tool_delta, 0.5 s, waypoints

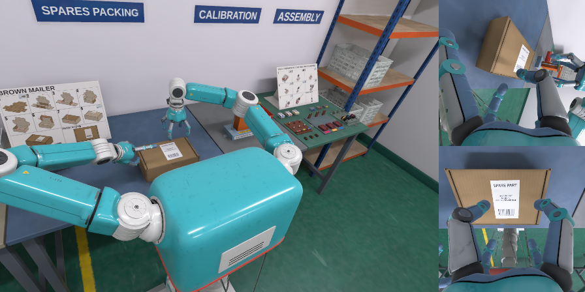R -107 679 913, -1 100 1, 96 1 -28, 93, tips 0 -53 123, 54 0 123, 0 53 124, -54 0 123. L -245 698 757, 31 63 72, -40 -60 70, 25, tips 0 19 124, 96 0 109, 0 -19 123, -94 0 111. Base. Camera 1663, 9 63 78, 99 -14 0

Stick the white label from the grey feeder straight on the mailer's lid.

R503503486500500500501t500500500i500500500m500500500r500500500 L500500500500500500499t500500500i500500500m500500500r498500498 B500500500
